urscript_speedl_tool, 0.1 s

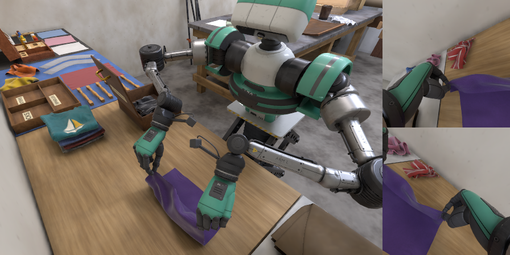R -121 534 442, -1 98 -18, -61 -15 -78, 0, tips 15 41 122, 17 54 123, 7 45 63, -10 43 56, -22 41 51. L 37 538 273, -7 99 -12, 45 14 88, 0, tips 15 -44 122, 16 -56 124, 7 -45 63, -11 -43 56, -22 -42 51. Base. Camera 641, 0 63 78, 100 0 0

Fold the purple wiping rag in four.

speedl(in_tool([-0.029, 0.089, 0.022, 0.00, 0.00, 0.00]), a=5) # right
rq_move(255) # right
set_thumb([0.000, 0.000, 0.000]) # right
set_index([0.000, 0.000, 0.000]) # right
set_middle([0.000, 0.000, 0.000]) # right
set_ring([0.000, 0.000, 0.000]) # right
set_little([0.000, 0.000, 0.000]) # right
speedl(in_tool([0.035, -0.076, -0.002, 0.00, 0.00, 0.00]), a=5) # left
rq_move(255) # left
set_thumb([0.000, 0.000, 0.000]) # left
set_index([0.000, 0.000, 0.000]) # left
set_middle([0.000, 0.000, 0.000]) # left
set_ring([0.000, 0.000, 0.000]) # left
set_little([0.000, 0.000, 0.000]) # left
set_base([0.000, 0.000, 0.00])
